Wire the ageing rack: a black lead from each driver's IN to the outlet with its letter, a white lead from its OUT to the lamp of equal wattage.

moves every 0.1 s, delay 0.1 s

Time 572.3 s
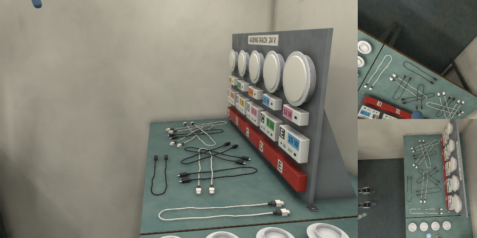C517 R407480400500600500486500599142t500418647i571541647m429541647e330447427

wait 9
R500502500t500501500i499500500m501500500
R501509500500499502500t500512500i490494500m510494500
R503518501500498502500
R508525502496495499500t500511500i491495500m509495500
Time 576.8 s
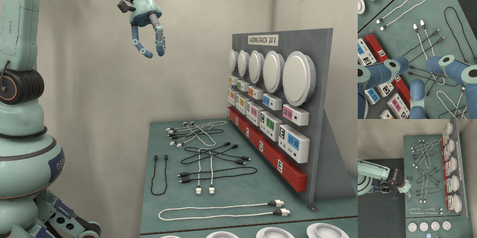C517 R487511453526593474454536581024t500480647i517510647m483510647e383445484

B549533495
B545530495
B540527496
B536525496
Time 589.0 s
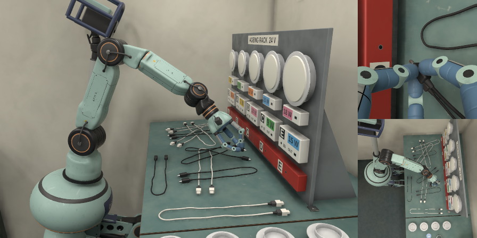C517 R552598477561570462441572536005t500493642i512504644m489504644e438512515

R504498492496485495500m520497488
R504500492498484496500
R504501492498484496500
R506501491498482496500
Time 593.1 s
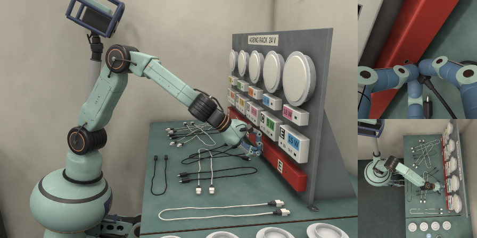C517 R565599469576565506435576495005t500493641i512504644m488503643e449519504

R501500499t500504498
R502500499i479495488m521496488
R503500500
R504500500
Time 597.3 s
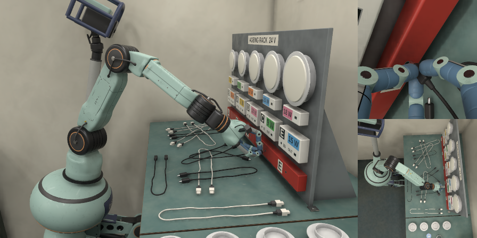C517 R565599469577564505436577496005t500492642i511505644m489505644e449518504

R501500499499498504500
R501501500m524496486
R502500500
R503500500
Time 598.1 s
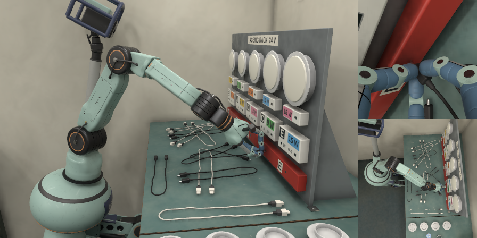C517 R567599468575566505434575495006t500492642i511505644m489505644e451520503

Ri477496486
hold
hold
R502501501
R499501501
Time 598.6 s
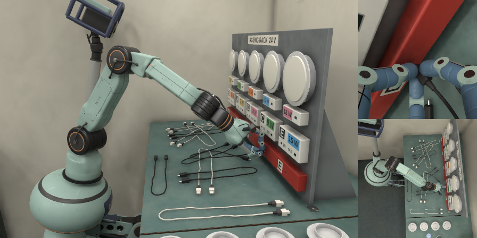C517 R567599468574567505434575495006t500492642i511505643m489505643e451520503

R498500500
R497500500i476495485m524496486
R497500500
hold
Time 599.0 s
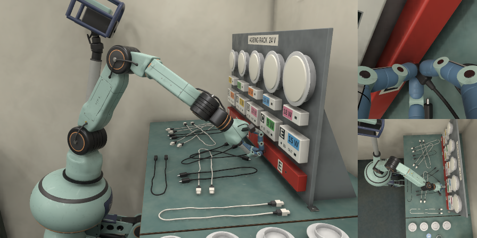C517 R566599469575566505434575495006t500491642i511505643m489505643e450519503

Rt500501500
Ri476496486
hold
R500499502
R500499504500501501500
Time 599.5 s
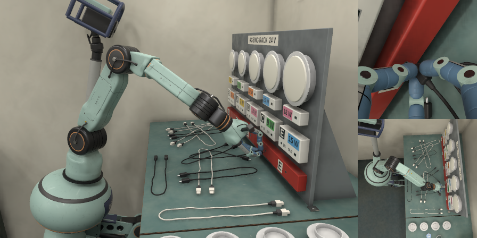C517 R566599469575566505434575495006t500491643i511505644m489505643e450519503

R499499504t500501499
R499499504
hold
hold
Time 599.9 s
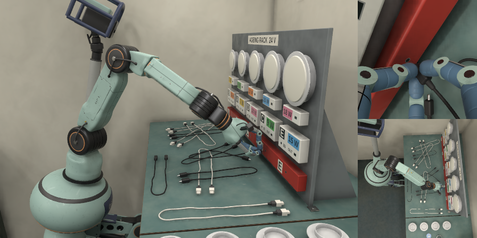C517 R565598470574567505433574495006t500492642i511505644m489505643e449518504

Rm524497487
hold
hold
R500500500501500500500i476495485m525496486
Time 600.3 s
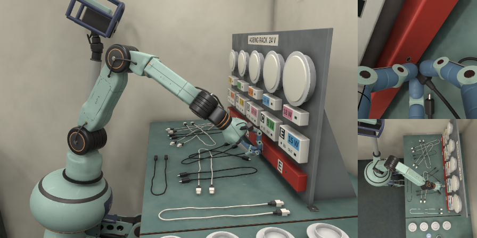C517 R565598470574567505433574495006t500492642i511505644m488505644e449518504

R501500500
R502500500501500500500m524496486
R503500500i476496486m524497486
R503500500
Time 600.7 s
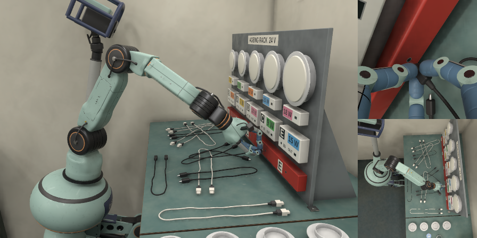C517 R566598470574567506433574496006t500492642i511505644m489505644e450519504

R503500500
R504501500
R504501500i476495485
R503500500
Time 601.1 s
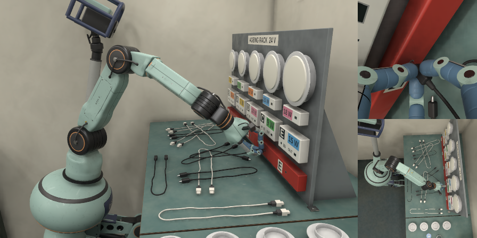C517 R567599470574567506433574496006t500492642i511505644m489506644e450519504

Ri476496486
hold
Rt500499500
R503501500t500503499i471492481m529493481
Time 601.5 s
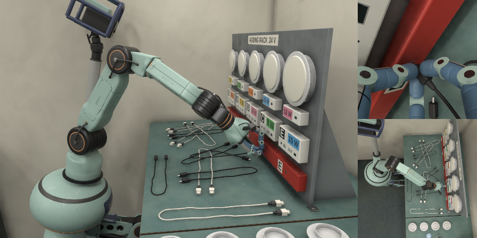C517 R567598470574567506433574496006t500492642i511505644m489506644e450519504

R505501500t500506497i469491477m531491477
R507502500t500513491i475486481m526486481
R507502501i474486481
R508503501
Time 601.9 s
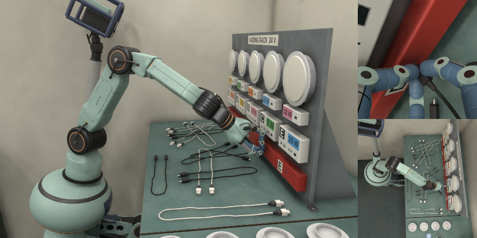C517 R568598471574567506433574496004t500494641i511505643m489505643e451520503

R510503500t500509494i474487481
R510503500t500510494
hold
hold
R505503501t500508495i475488482m524488482
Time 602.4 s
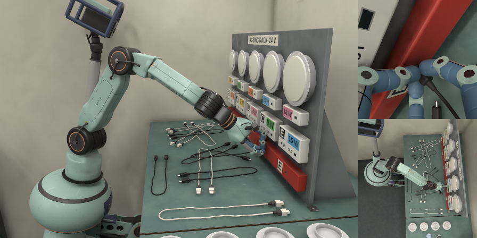C517 R569598471574567506433574496003t500495639i511505643m489505643e452520503

R502502501t500507496i477489484m523489484
R500502501t500506497i478490486m521490486
R498502500i479491487m520491487
Rt500506496i480491487
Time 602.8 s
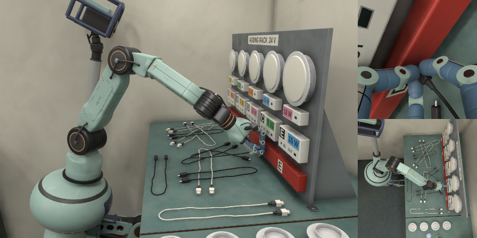C517 R569599471574567506433574496004t500494640i512504644m489504643e451520503

Rm519492488
Ri480493488
Ri481493488m519493489
Rt500505497i485495492m514495492
R499501501t500502499i495498498m505498498
Rt500499500i501500500m499501500
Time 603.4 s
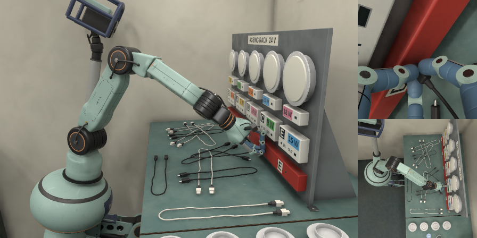C517 R568599471574567506433574496005t500493641i512503644m488503644e451520503

R500500500t500497500i502502500m497502500
R500500500t500495500i504503500m496503500
Rt500489503i506507501m493506501
Rt500488504i507508502m494507502
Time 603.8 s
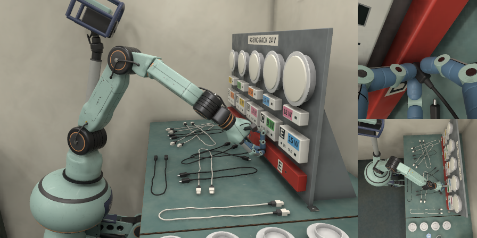C517 R568599471574567506433574496012t500489641i515505644m485505644e451520503

Rt500490504i505506502m495506502
Rt500488505
R500498500t500487506
Rt500485506m499501501
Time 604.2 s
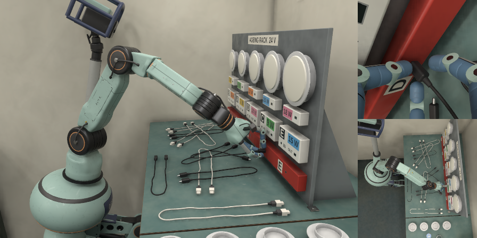C517 R568599471574567506433574496026t500484643i521511646m480511646e451520504

R501498500t500484506
Rt500483506
Rt500482505
Rt500481505
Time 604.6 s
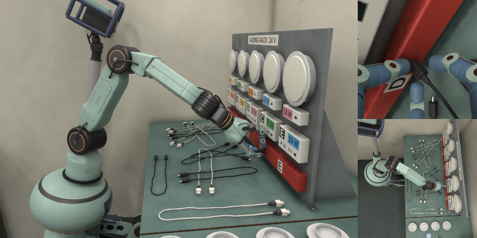C517 R567599471574567506433574496028t500482645i521511646m479512647e450519504

R502498500t500491504i496498500m504498500
R496492500499500500500t500499501i494497498m506497498
R488486500498499500500t500508497i486493493m514492493
R478482501497498500500t500518492i479489488m521488488
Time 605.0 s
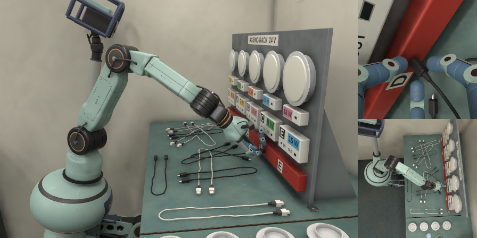C517 R565596471574567505433574495025t500479646i517510645m483510646e449518504

R469478503497497499500t500517492m518490489
R461475510496494500500t500493504i509505506m492505506
R457476519494490501500
R460484532494486502500
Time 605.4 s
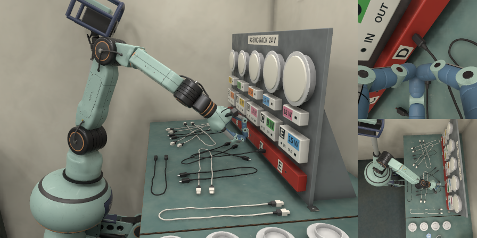C517 R551586473574567507435574486006t500488643i509505642m491505642e437512510

R466494545496481503500
R479508552498478504500
R491518554500477505500
R501525550502479505500m499500500
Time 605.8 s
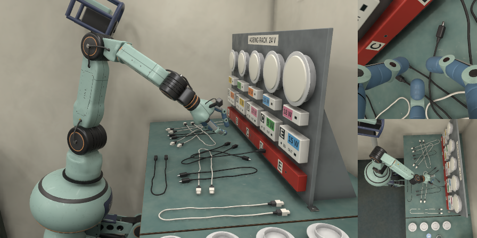C517 R537587496566571526440570462023t500480647i517510647m483510647e425507517

R506528545503481505500
R509528535503485505500
R509526526503489505500
R507521517503493504500
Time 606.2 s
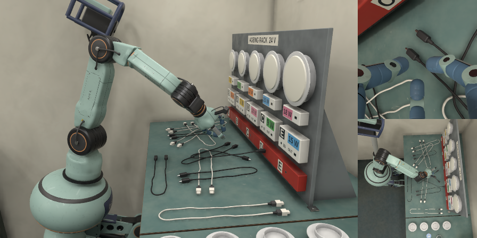C517 R539598511554574540445568451024t500480647i517510647m483510647e432510514

R506516510502496502500
R503509504501499501500
hold
hold
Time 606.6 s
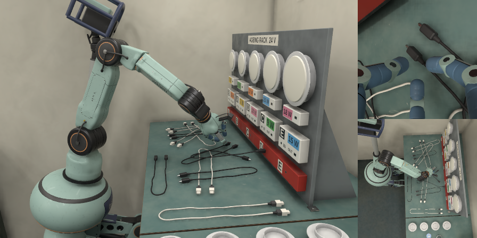C517 R541604515550574545445567450024t500480647i517510647m483510647e438512512

hold
hold
R504503504
R508506509
R510508511500501500500
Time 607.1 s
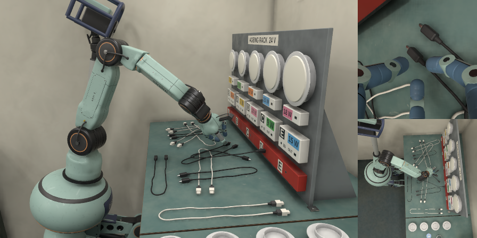C517 R542605517550574544445567450024t500480647i517510647m483510647e440513512

R510509512
R511508510
R510508508
R506507505
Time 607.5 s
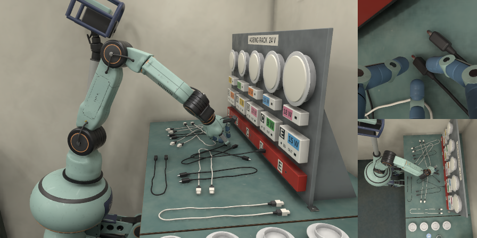C517 R546608521550574544444567451024t500480647i517510647m483510647e443514512

R503506503
R501505501
R500504500
hold
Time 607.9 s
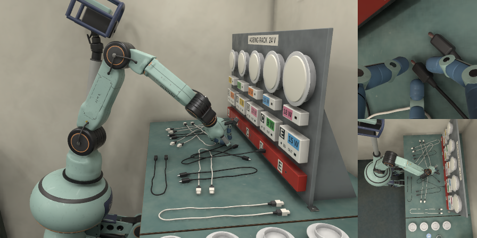C517 R547611522550574544444567451023t500480647i517509646m483509647e445515512

R500502500
Ri500501500m500502500
hold
Rt500501500m501502500
Rt500505498i494498498m506498498
Rt500511496i487494494m514494494
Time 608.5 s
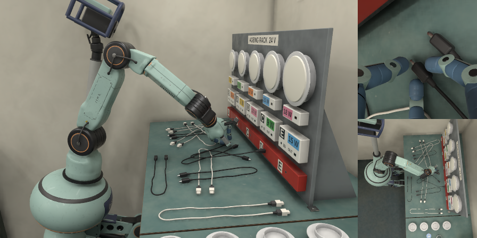C517 R547611522550574544444567451023t500481647i517509646m483508646e445515512

Rt500516492i480490489m520490489
Rt500511495i486492492m515492492
R500501500t500507496i484493491m516493491
R500502500i483494490m517494490
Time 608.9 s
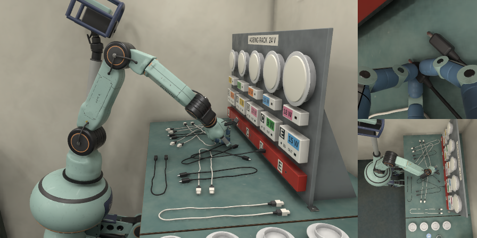C517 R547611522550574544444567451006t500492642i512504644m488504644e445516512

R500502500
R500503500
hold
R500504500
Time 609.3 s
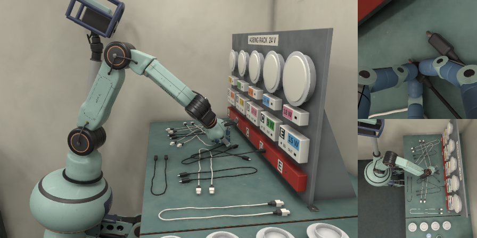C517 R547612522551574544445567451006t500492642i512504644m489503644e446516512

Rm518495490
hold
Rt500505498i482495490
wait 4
R501503500
R501500500i482496490m518496490
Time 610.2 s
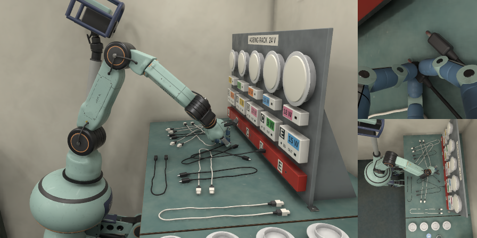C517 R547612522551574544445567451006t500491642i512504644m489503644e446516512

R500496500
R500490500
R499486500m519496489
R498485499t500504498i481496490
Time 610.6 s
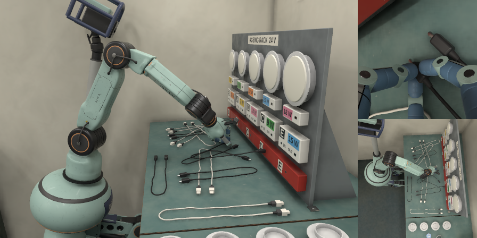C517 R547609522550574544444567451006t500492642i512504644m489504644e444515513

R497483498
R497483497m519496489
R497486498i481496489
R498492499
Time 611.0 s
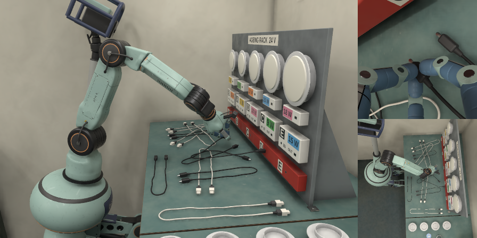C517 R546603521550574544444567451006t500492642i512504644m489504644e441513513

hold
hold
R501493496500501499500i480496489m519497489
R502485492499502497500t500503499
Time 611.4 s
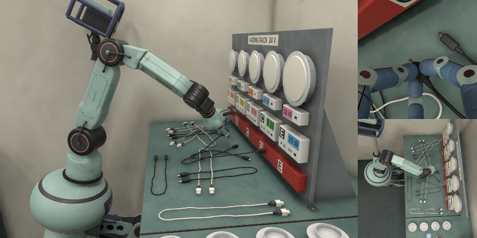C517 R546600521551574544444567451006t500492642i512504644m489504644e439512513

R502479485498506496500m520497489
R502476478499511496500
R501476469500516496500i480496488m520496488
R501477461500520497500
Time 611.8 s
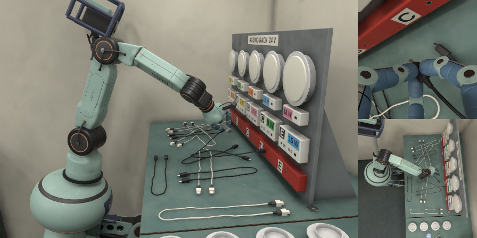C517 R547592514558572538443569455006t500492642i512505644m489504644e434511514

R502480455501523497500
R505484453502524497500
R510489455503523497500t500502499
R516492461503520496500
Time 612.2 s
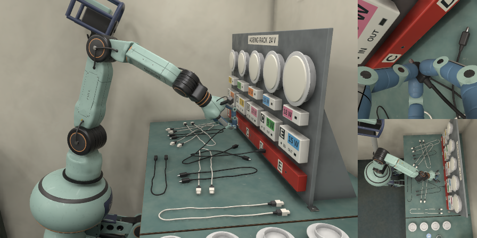C517 R549583495571569518435573477006t500492642i512505644m489504644e430509515

R522495472502513496500
R524497483501507497500i479496488m521496488
R521498491
R515499497500500499500
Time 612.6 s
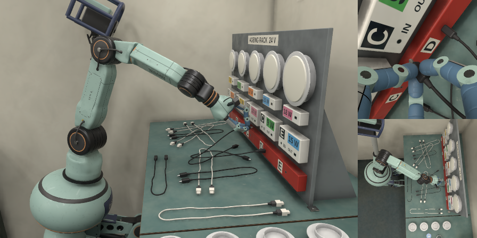C517 R559580481576565505436576494006t500492642i512505644m489504644e435511512

R508500500
R503500500499500499500
Rt500501499
hold
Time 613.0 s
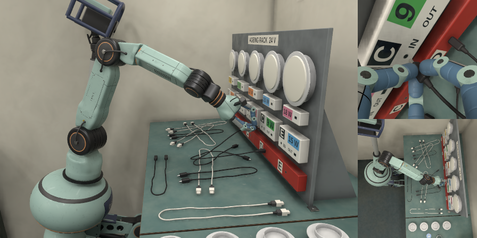C517 R563580481577564505437577494006t500492642i512505644m489504644e438512511

hold
R501500501500499500500i479496487
R502499501500499501500m521497487
R503499500t500501500
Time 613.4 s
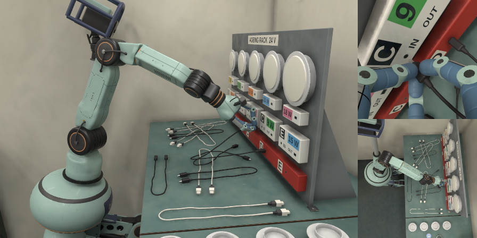C517 R563580481577564505437577493006t500492642i512505644m489504644e439512511

R505500500i479496488
R505500500
R504500500
R503500501
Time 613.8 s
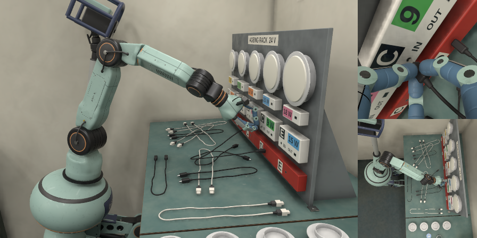C517 R565580481576564505436577493006t500491642i512505644m489504644e440513510

R504500501m521497488
Ri479497488
hold
hold
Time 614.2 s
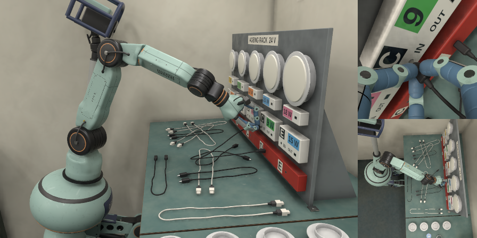C517 R566580481576564505436577493006t500492642i512505644m489505644e441513510

R504501500t500507496i471491479m529491479
R506502500t500508495i470490477m530490477
R507503500i469490477m531490477
R508503500t500507496
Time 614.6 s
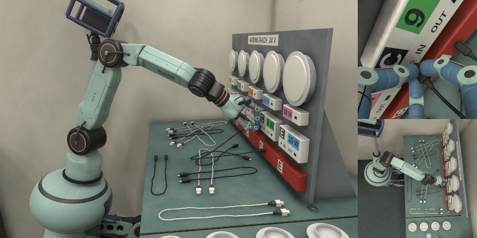C517 R567580481576564505436577493005t500493641i511505643m489505643e442514510

R509503500i470490478
R509503500t500506497m529491479
R508503500
Rt500512492i475486481m525486481
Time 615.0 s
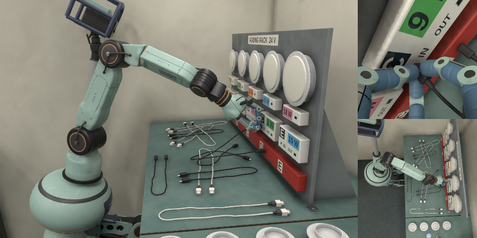C517 R568580481576564505436577493005t500494641i511506643m489505643e443514510

hold
hold
R504502500t500511493i476488482m525488482
R502501500t500509494i477489484m523489484
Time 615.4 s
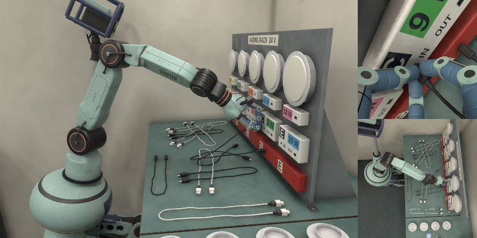C517 R568580481576564505436577493004t500494641i512505643m489504643e443514510

R500501500t500508495i479490486m522490486
R498501500t500507496i479491487m521491487
Ri480492487m520491487
Ri480492488m520492488
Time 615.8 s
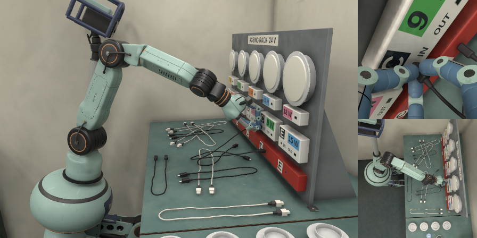C517 R568580481577564505436577493005t500493641i512504643m489504644e442514510

Ri480493488m520493488
hold
Rt500505497i485495492m515495492
R499500500t500502499i495498498m505498498
Rt500499500i501500500m499500500
Rt500497500i502502500m497502500
Rt500495500i504503500m496503500
Rt500489503i506506501m494506501
Rt500488504i507507502m494506502
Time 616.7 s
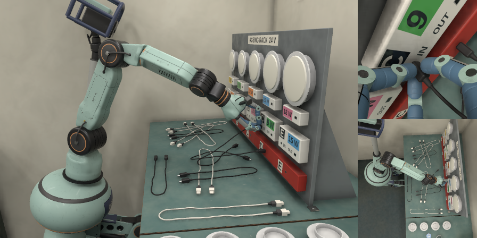C517 R567580481576564505436577493011t500490642i515505644m486505644e442514510

Ri504505502
Rt500491503m497503501
R500499500t500490504
R500498500t500488505
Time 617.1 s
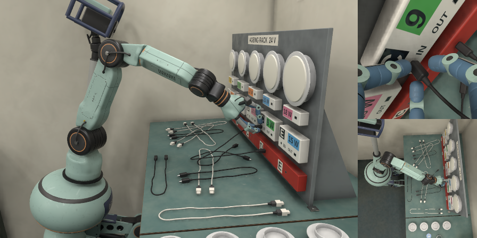C517 R567580481576564505436577493025t500483643i520511646m480510646e441514510

R500498500t500488505
Rt500487504
Rt500487504
Rt500486504
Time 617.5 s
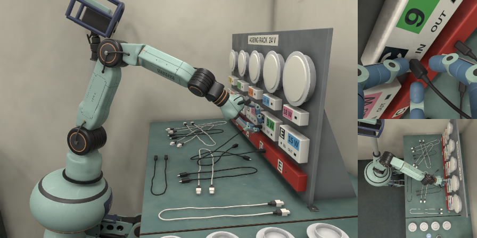C517 R566580481576564505436576493029t500480645i520512646m479511646e441513510

R502498500t500495503i497498500m503499500
R498491500499500499500t500500501i494497498m506497498
R492484503498499498500t500508497i486492494m514493494
R485483512497494499500t500517492i479488488m521488488
R481489522495489501500t500517492
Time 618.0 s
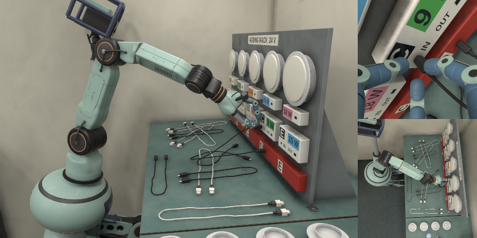C517 R562574483577563506438577488006t500487643i508505641m491505641e436511512

R482504533495485503500t500493503i509505505m491505505
R483519543497482506500t500489506
R481524547498481507500
R476521548499481506500
